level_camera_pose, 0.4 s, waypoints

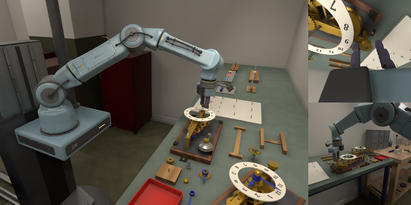R 226 368 787, 0 100 -1, -18 1 98, 34. Base. Camera 461, 0 41 91, 100 0 0
R557592447500600499482501598034 B500500500

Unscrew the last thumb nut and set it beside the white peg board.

R556592447500600499482501598000
